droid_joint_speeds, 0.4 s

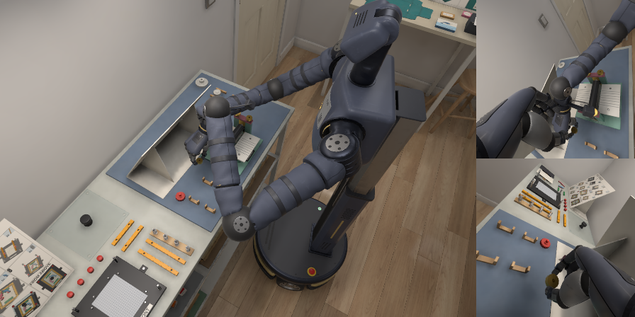R joints 44 4 -55 80 40 -66 -5, 538 109 96, 0 0 -100, 52 85 0, 11, tips 15 28 124, 16 64 125, 7 45 63, -10 41 57, -22 41 51. L joints 67 47 -48 119 85 -82 5, 461 120 342, 0 0 -100, -50 87 0, 34, tips 15 -23 125, 21 -72 125, 4 -71 126, -12 -72 122, -27 -74 109. Torso joints 827. Base. Camera 234 812 1194, 12 -56 -82, -97 -25 4

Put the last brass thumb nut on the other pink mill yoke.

[0.02, 0.25, 0.15, 0.75, -0.05, -0.53, 0.47, 1.00, 0.000, 0.000, 0.000, 0.000, 0.000, 0.000, 0.000, 0.000, 0.000, 0.001, 0.004, -0.002, -0.001, 0.004, -0.004, 0.00, 0.00, 0.00, 0.00, 0.00, 0.00, 0.01, 0.65, 0.000, 0.000, 0.000, 0.000, 0.000, 0.000, 0.000, 0.000, 0.000, 0.000, 0.000, 0.000, 0.000, 0.000, 0.000, 0.000, 0.000, 0.000, 0.000]
